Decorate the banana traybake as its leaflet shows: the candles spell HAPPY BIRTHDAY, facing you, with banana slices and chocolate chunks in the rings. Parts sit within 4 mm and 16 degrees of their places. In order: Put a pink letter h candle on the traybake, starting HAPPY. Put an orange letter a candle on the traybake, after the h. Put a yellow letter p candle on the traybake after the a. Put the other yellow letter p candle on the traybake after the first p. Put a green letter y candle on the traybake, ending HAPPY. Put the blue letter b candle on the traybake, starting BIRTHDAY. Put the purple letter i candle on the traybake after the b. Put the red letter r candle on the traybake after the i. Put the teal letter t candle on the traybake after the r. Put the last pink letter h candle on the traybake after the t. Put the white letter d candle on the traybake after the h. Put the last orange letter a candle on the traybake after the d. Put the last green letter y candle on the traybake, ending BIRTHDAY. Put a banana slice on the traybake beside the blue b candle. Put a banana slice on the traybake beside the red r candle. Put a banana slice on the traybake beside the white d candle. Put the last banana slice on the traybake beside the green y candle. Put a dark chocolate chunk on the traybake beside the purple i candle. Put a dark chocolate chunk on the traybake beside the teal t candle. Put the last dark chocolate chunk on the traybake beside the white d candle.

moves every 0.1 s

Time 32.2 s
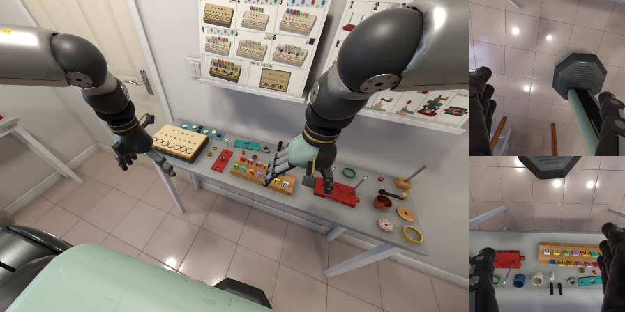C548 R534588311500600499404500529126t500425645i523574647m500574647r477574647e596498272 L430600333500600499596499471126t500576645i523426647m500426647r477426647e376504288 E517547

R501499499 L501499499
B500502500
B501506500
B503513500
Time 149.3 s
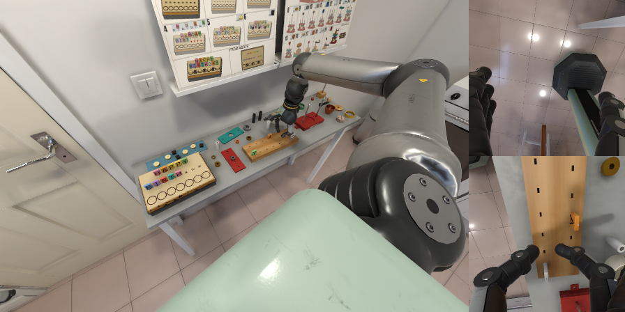C551 R554637401497600504452495588018t500482645i523602629m500518646r477600631e594546339 L375599240501600500580499560126t500576645i523426647m500426647r477426647e378503169 E463551

R552507522
R536511515501501499500
R520512508
R508506503
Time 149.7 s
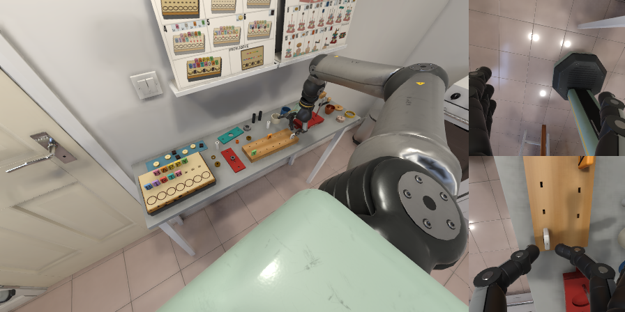C551 R570641408497600504453495588018t500482645i523602629m500518646r477600631e594547338 L375599240501600500580499560126t500576645i523426647m500426647r477426647e378503169 E463551

hold
hold
hold
hold
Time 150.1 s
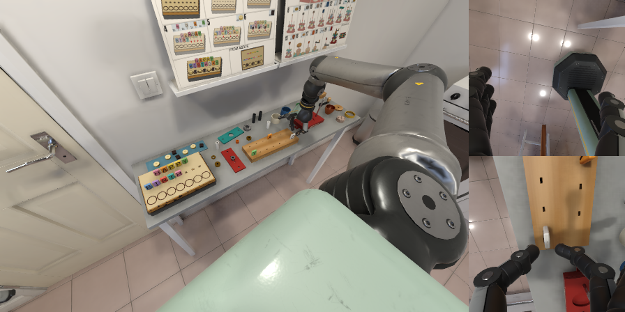C551 R571642409498600505453495588018t500482645i523602629m500518646r477600631e594547338 L375599240501600500580499560126t500576645i523426647m500426647r477426647e378503169 E463551

hold
R498499498
hold
R499498498
hold
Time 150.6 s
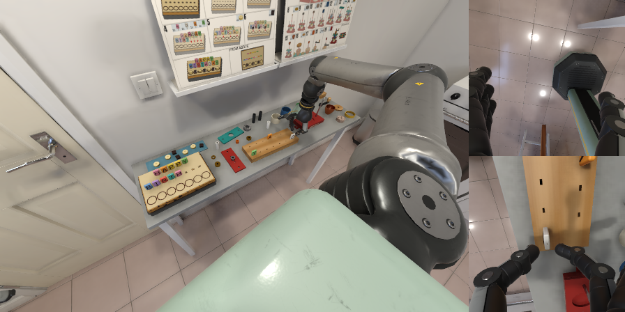C551 R571642408498600505453495588018t500482645i523602629m500518646r477600631e594547338 L375599240501600500580499560126t500576645i523426647m500426647r477426647e378503169 E463551

hold
R499509499
R498519499t500501500m500499500r500502498
R499520499t500504500m500496500
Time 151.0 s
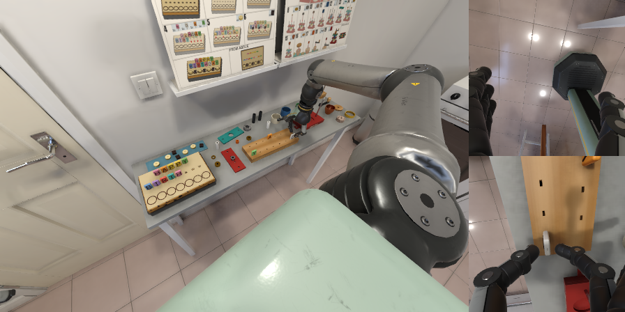C551 R570646409498600505453495588018t500482645i523602629m500518646r477600631e593548339 L375599240501600500580499560126t500576645i523426647m500426647r477426647e378503169 E463551

R500516499
R500508499t500504500m500496500
Rt500504500m500496500
Rt500504500m500496500
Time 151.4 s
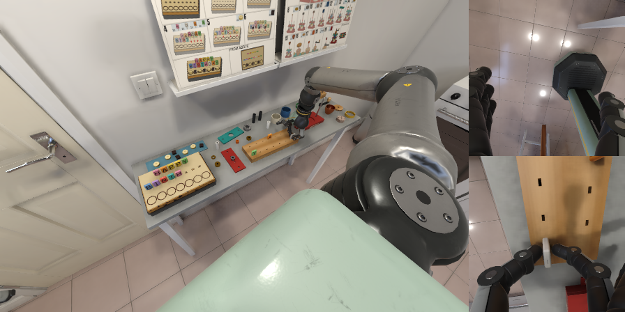C551 R570651409498600505453495588009t500486645i523602629m500513646r477599632e592549340 L375599240501600500580499560126t500576645i523426647m500426647r477426647e378503169 E463551

Rt500504500m500496500
Rt500504500m500496500
R500498499t500505498m500492497
R500492498t500514493i500495504m500477488r500500499
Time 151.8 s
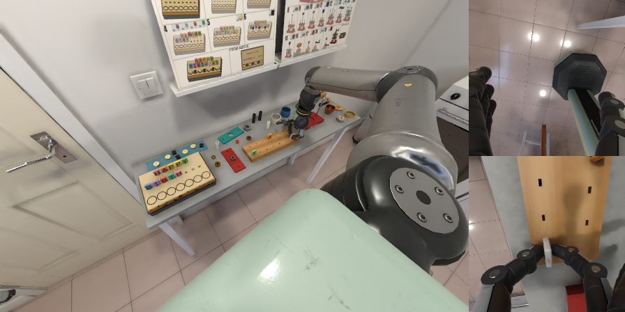C551 R570650409498600505453495588004t500489645i523602629m500511647r477599632e592549340 L375599240501600500580499560126t500576645i523426647m500426647r477426647e378503169 E463551

R500484498t500523486i500494505m500465476r500497502
R500477499t500524485i500494505m500463474r500495504
R497473497t500525486i500494505m500463475r500495504
R480470490t500524486i500493505r500497502
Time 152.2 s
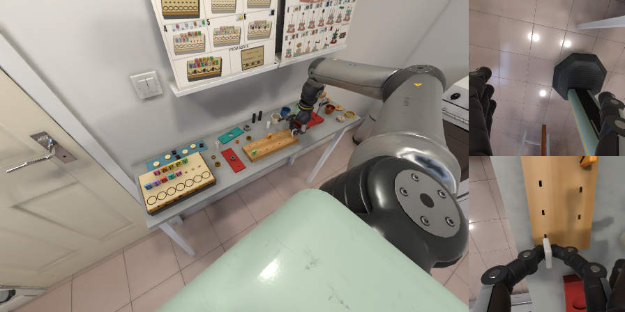C551 R570642408498600505453494588001t500491643i523596635m500509645r477592638e594548338 L375599240501600500580499560126t500576645i523426647m500426647r477426647e378503169 E463551

R461471482499499500500i500493505r500498501
R449479476i500493504r500498501
R442487474i500493504r500496502e491492507
R440494473i500493504r500495503e487490510
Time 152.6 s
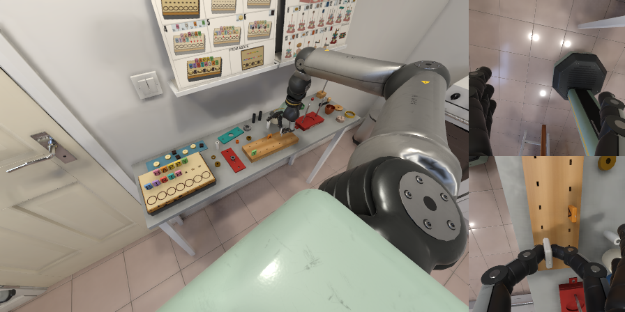C551 R549633399498600505452495588001t500491643i523587640m500509645r477588640e593546339 L375599240501600500580499560126t500576645i523426647m500426647r477426647e378503169 E463551

R440497473500500501500i500493504r500495503
R442499472i500493503r500495503
R441499472500499501500
R441499473e467491518
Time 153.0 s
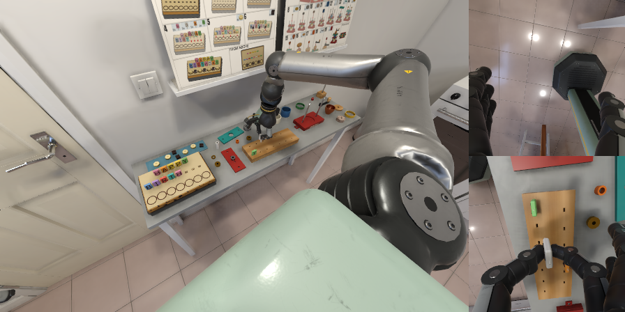C551 R523632388498600505452494587001t500491643i523579644m500509645r477583643e584542345 L375599240501600500580499560126t500576645i523426647m500426647r477426647e378503169 E463551

R441499472499499500500e461490519
R442499472499499500500e457492518
R441499473e456493516
R441498474500499501500e452494514
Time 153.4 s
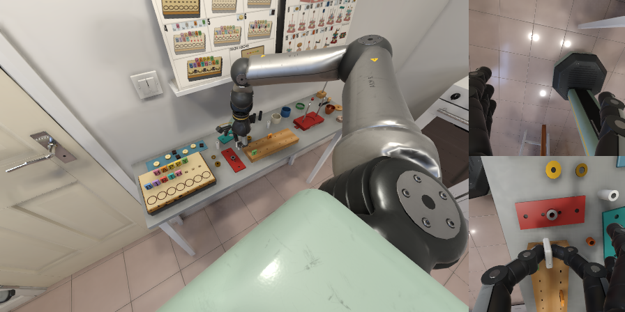C551 R497632376498600505451495587001t500491643i523578644m500509645r477582644e566538353 L375599240501600500580499560126t500576645i523426647m500426647r477426647e379503169 E463551

R441499473e448497512
R442499473e445496508
R442499473500499501500
R442498473
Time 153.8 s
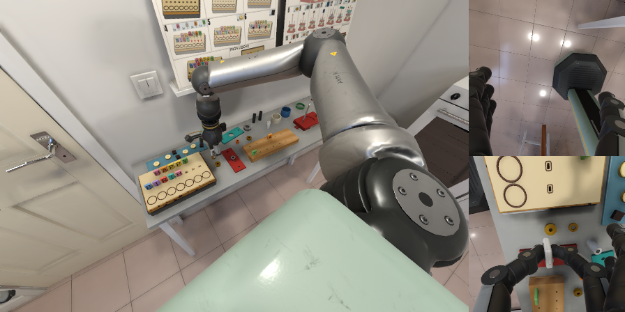C551 R471632365498600505450495586001t500491643i523578644m500509645r477582644e542537357 L375599239501600500580499560126t500576645i523426647m500426647r477426647e379503169 E463551

R443499472
R446504474e443502493
R453508478
R472513487
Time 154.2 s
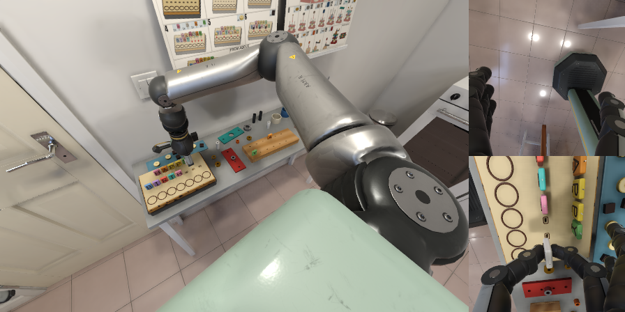C551 R447634354498600504449495586001t500491643i523578644m500509645r477582644e519538355 L375599240501600500580499560126t500576645i523426647m500426647r477426647e379503169 E463551

R491516495
R501511500
hold
hold
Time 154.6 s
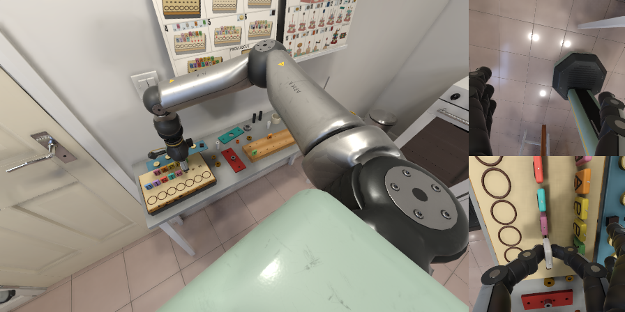C551 R445639353497600504449495586001t500491643i523578644m500509645r477582644e515541354 L375599239501600500580499560126t500576645i523426647m500426647r477426647e379503169 E463551

hold
hold
hold
R502500500
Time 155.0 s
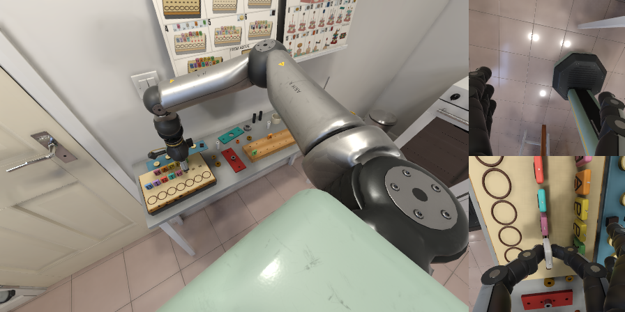C551 R445639353497600504449495586001t500491643i523578644m500509645r477582644e516541354 L375599240501600500580499560126t500576645i523426647m500426647r477426647e379503169 E463551

R503500501
hold
hold
hold
R502501499
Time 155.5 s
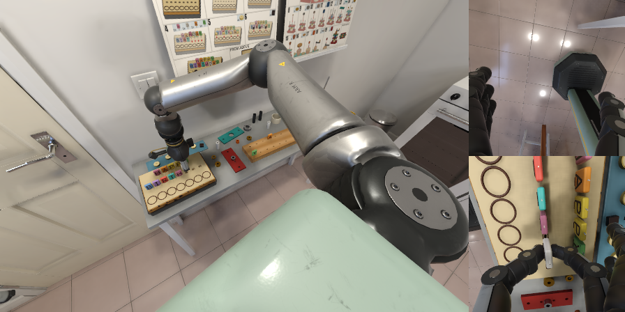C551 R445639353497600504449495586001t500491643i523578644m500509645r477582644e516541354 L375599239501600500580499560126t500576645i523426647m500426647r477426647e379503169 E463551

R503503499501500500500
R501504501
R499502503
R500501501
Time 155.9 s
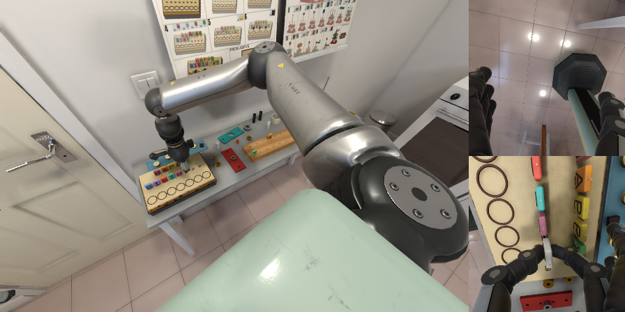C551 R445640353497600505449494586001t500491643i523578644m500509645r477582644e515542354 L375599239501600500580499560126t500576645i523426647m500426647r477426647e379503169 E463551

R502501498
R504501496
R504501496
R501502500
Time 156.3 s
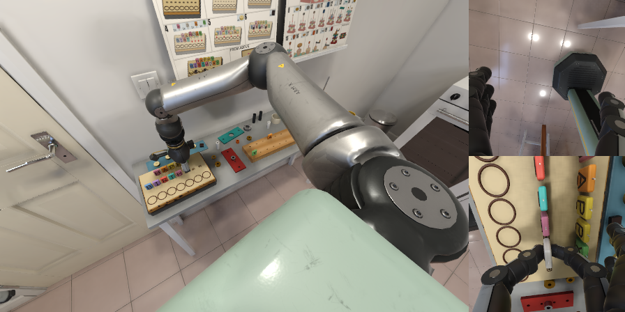C551 R445641353497600506449494586001t500491643i523578644m500509645r477582644e516542354 L375599239501600500580499560126t500576645i523426647m500426647r477426647e379503169 E463551

R499501504
R500501502
R502501499
R502500498
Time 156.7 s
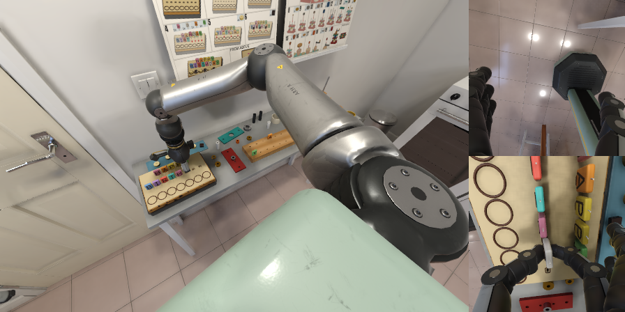C551 R445642353497600505449494586001t500491643i523578644m500509646r477582644e515543354 L375599239501600500580499560126t500576645i523426647m500426647r477426647e379503169 E463551

hold
hold
R501503499
R502507499t500518491m500470482
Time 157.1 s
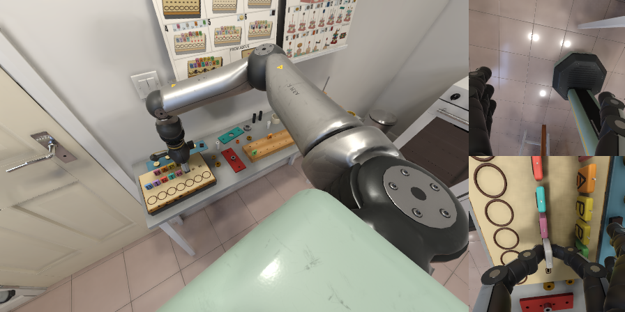C551 R445642353497600505449494586001t500491643i523578644m500509646r477582644e515543354 L375599239501600500580499560126t500576645i523426647m500426647r477426647e379503169 E463551

R502508499t500506497m500489495
R501507499t500499500m500500501
R501505499m500501500
R501502499
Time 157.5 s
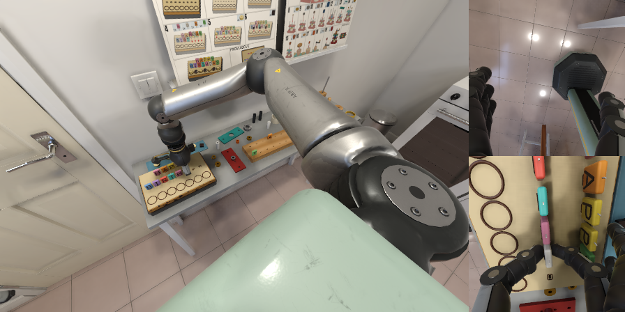C551 R445646353497600505449494586005t500489644i523578644m500511647r477582644e515545354 L375599239501600500580499560126t500576645i523426647m500426647r477426647e379503169 E463551

Rt500500499m500500499
Rt500497500i500502499m500502500r500501499
Rt500493500i500509496m500505499r500508495
Rt500492501i500513493m500506500r500512492
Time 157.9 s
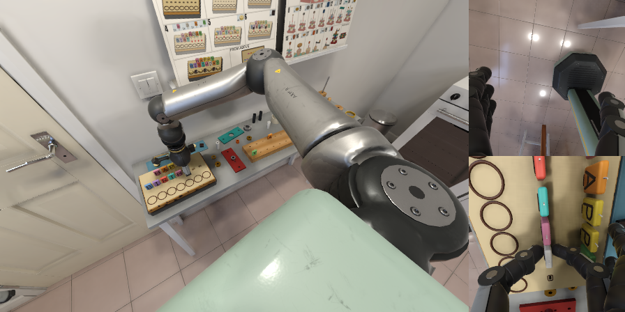C551 R445646353497600505449494586010t500486644i523581643m500514646r477584643e515545354 L375599240501600500580499560126t500576645i523426647m500426647r477426647e379503169 E463551

Rt500495501i500517490m500504500r500513491
Ri500515490m500502501r500513491
Ri500511492r500509493
R501494500i500506495r500506495
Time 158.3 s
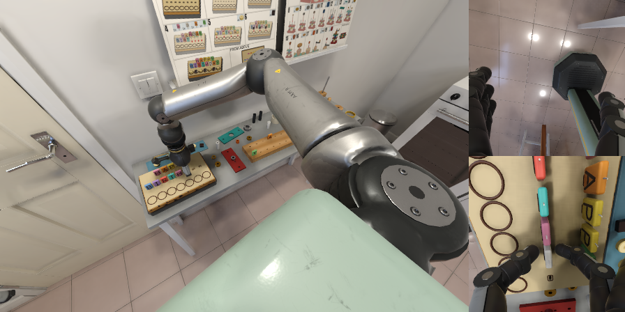C551 R445646353497600505449494586019t500481645i523599632m500518646r477599632e515545354 L375599239501600500580499560126t500576645i523426647m500426647r477426647e379503169 E463551

R501482500e502488500
R510474505e511484502
R532478517i500501499r500501499e533486507
R552487528e550491509
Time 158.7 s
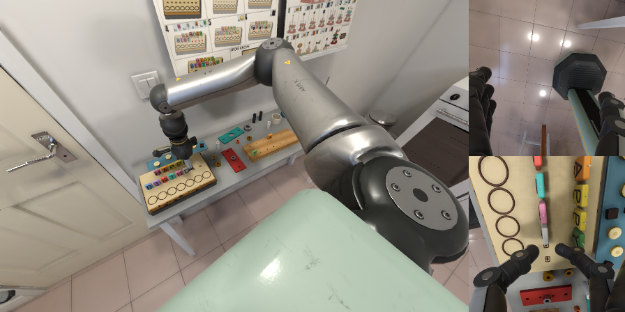C551 R451638356497600506449494586019t500481645i523602630m500518647r477602630e523540356 L375599240501600500580499560126t500576645i523426647m500426647r477426647e379503169 E463551

R560494534e557496507
R561498535e555499503
R561500534500501500500i500502498e554501499
R560499534e550503496
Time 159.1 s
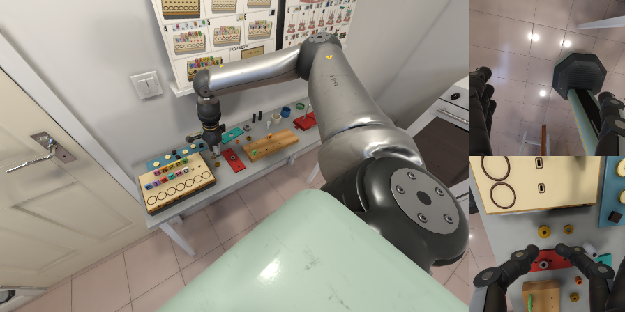C551 R476636371496600505450493586019t500481645i523601631m500518647r477602629e547539357 L375599239501600500580499560126t500576645i523426647m500426647r477426647e379503169 E463551

R561499534500501499500e547503493
R561499534499501499500e541503491
R562500534e540504489
R561499535500501500500e536503488
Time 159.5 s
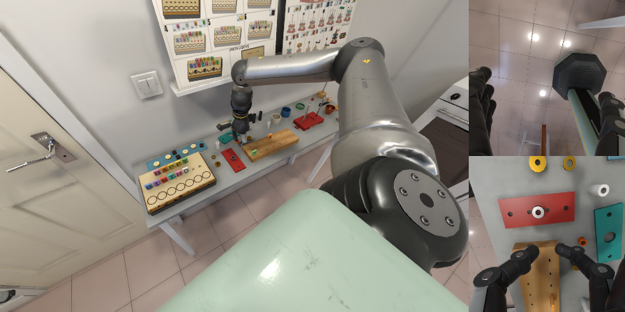C551 R503636387497600504451495587019t500481645i523601631m500518647r477602629e568540352 L375599240501600500580499560126t500576645i523426647m500426647r477426647e379503169 E463551

R560500534e529504489
R560500534501501499500e524504490
R559502533e518504492
R553506529500501499500e511506495
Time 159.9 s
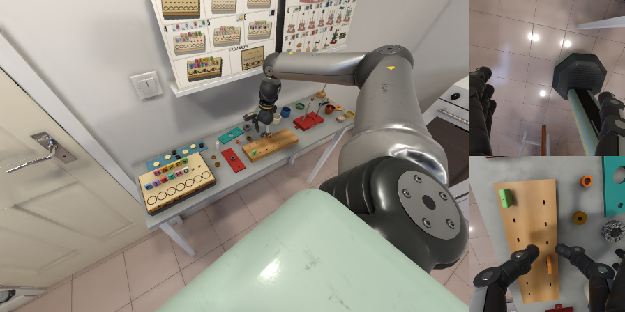C551 R530637402497600505452495587019t500481645i523601631m500518647r477602629e580542348 L375599240501600500580499560126t500576645i523426647m500426647r477426647e378503169 E463551

R538512521e503506499
R521513512e499504501
R509506504
hold
